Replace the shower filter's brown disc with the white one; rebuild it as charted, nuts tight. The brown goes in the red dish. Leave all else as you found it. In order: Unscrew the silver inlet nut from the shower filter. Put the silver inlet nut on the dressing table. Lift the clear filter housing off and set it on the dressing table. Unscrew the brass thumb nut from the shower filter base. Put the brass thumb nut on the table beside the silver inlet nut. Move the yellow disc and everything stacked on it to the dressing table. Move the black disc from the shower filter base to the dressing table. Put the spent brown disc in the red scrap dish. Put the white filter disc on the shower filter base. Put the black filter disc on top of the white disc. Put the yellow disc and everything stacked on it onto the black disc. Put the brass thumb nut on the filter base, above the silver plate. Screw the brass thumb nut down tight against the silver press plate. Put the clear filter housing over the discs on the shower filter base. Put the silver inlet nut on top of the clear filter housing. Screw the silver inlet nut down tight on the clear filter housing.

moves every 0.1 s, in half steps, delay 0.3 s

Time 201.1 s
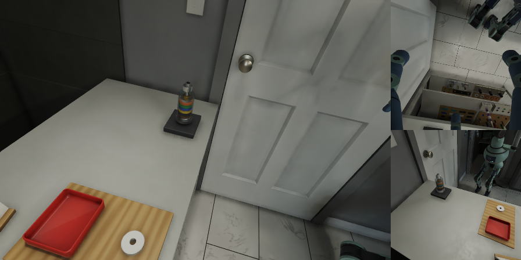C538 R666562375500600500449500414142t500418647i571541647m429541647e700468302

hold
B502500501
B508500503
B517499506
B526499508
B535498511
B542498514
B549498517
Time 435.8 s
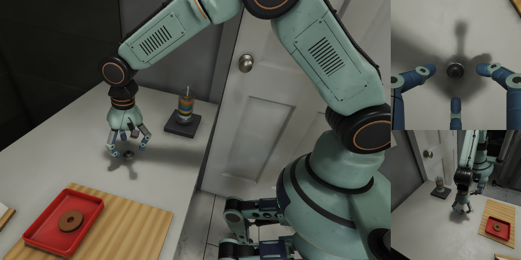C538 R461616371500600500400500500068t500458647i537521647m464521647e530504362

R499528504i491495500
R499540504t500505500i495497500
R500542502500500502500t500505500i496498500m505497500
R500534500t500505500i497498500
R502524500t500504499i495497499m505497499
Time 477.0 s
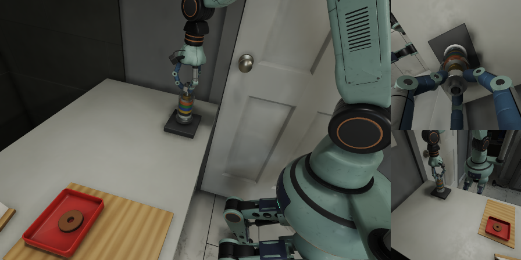C538 R504587422499600500468500595025t500479645i519509646m484512645e562480375

R498508498500522500500
R498508500500518500500i461486472m526470475
R498508500500518500500
R498508500500518500500i460487472m525468474
R496508499500518500500
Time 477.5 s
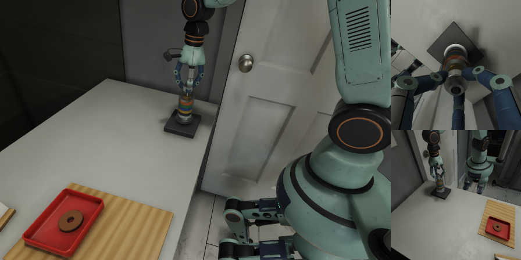C538 R504587422500600500499500600025t500479645i520507646m487514645e562480374

R498500500500496500500
Rt501529482i460488472m524467474
R500502500
hold
hold
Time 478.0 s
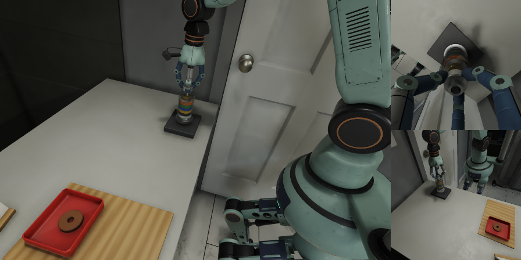C538 R504587422499600500504500600025t500479646i520507646m486513645e562480374

Rt501519491i474492486m518478486
Rt500503499i495498499m503496499
Rt500498500i501501500m499501500
Rt500497500i503502500m497501500
Rt500492500i507505500m491503500
R498498500t500481500i515511499m480507500
R500486500t500485500i513511500m481506500
R500474500t500492500i508507500m488504501
R500456500m496501501
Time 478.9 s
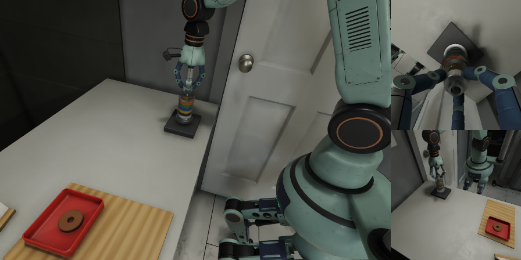C538 R504587422499600500504500600034t500474646i523510646m482515645e562480374

R502438500
R517422497i500501500
R536418490
R558438483
R570462482498500498500
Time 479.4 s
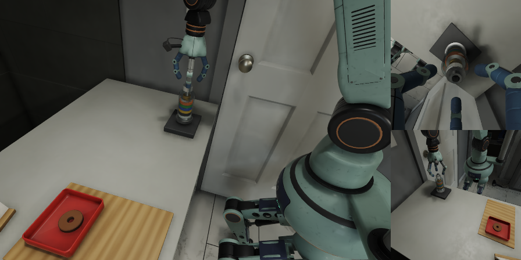C538 R504578422499600500504500600064t500460646i535519646m465521647e565478372

R558480483
R538490490
R519496495
hold
hold
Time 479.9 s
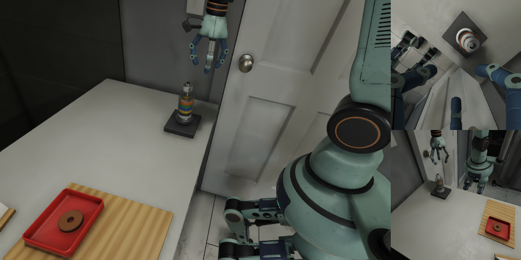C538 R518563418499600500504500600064t500460646i535520646m465521647e578471363

hold
hold
hold
hold
hold
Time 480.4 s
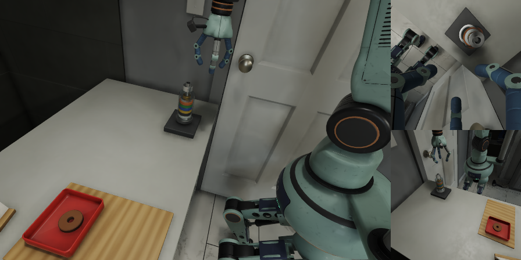C538 R521563417500600500504500600064t500460646i535520646m465521647e579471361

hold
hold
hold
hold
hold
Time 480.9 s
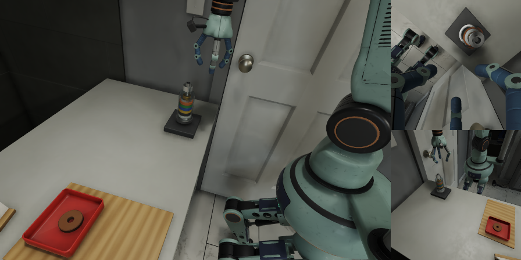C538 R521563417500600500504500600064t500460646i535520646m465521647e579471362

hold
hold
hold
hold
hold
